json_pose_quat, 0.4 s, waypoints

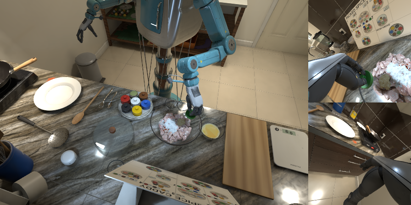R 382 -405 103, 0 0 -100, 100 0 0, 96, tips 15 -12 123, 21 106 124, 4 106 125. L 289 536 127, 0 1 -100, -20 -98 -1, 7, tips 15 -34 124, 24 -55 125, 6 -56 125. Base. Camera 724 812 796, -38 -50 -78, -79 62 -1
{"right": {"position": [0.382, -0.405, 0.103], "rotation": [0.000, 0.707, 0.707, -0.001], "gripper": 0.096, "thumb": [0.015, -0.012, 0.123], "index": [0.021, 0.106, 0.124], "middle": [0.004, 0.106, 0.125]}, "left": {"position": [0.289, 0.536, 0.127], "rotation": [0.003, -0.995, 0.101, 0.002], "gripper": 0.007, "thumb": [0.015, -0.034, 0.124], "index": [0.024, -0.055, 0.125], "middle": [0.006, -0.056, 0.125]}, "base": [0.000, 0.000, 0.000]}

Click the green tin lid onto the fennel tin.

{"left": {"position": [0.369, 0.389, 0.126], "rotation": [-0.003, -0.944, 0.331, -0.001], "gripper": 0.000, "thumb": [0.015, -0.048, 0.119], "index": [0.023, -0.049, 0.123], "middle": [0.006, -0.047, 0.121]}}
